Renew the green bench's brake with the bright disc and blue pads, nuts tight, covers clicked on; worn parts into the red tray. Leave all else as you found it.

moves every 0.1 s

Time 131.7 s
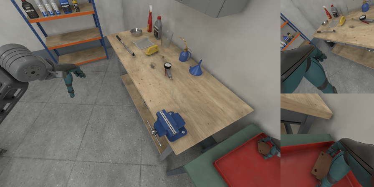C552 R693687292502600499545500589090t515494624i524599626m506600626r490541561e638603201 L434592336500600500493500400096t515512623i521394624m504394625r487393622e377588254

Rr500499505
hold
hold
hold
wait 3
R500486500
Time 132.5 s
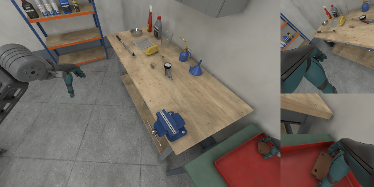C552 R692686292502600499545500589090t515494624i523599626m506600626r490541566e638603201 L434592336500600500493500400096t515512623i521394624m504394625r487393622e377588254

R499473500
R497470499
R493475498500499500500
R490477498500498500500e510464494
R490478499e509463498
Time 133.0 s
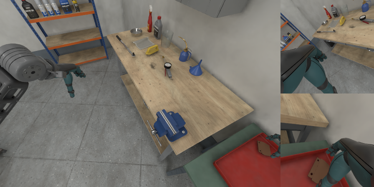C552 R689672292503600499544500590090t515494624i523599626m506600626r490541566e643588196 L434592336500600500493500400096t515512623i521394624m504394625r487393622e377588254

R490479500500498501500e504475493
R488482499500498501500e500495487
R488482498500498501500e497508482
R490481498500498500500e495516482
R491480498500498500500e494518483
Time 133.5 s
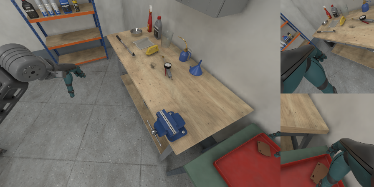C552 R684661291502600499540500592090t515494624i523599626m506600626r490541566e643585189 L434592336500600500493500400096t515512623i521394624m504394625r487393622e377588254

R485472497500497500500
R478462496500496500500
R479460496500496500500
R483467497500497501500
R490481498499498501500
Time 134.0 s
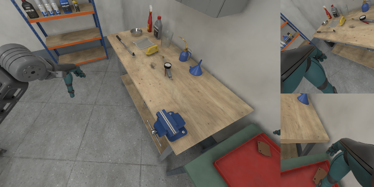C552 R674643289502600500535499594090t515494624i523599626m506600626r490541566e640591180 L434592336500600500493500400096t515512623i521394624m504394625r487393622e377588254

R496493499
hold
hold
hold
B497498496
B491495486
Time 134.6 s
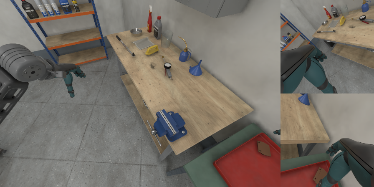C552 R674642289502600499534500594090t515494624i523599626m506600626r490541566e640591180 L434592336500600500493500400096t515512623i521394624m504394625r487393622e377588254

B484491474
B476486463
B469482454
B464477445
B461471437
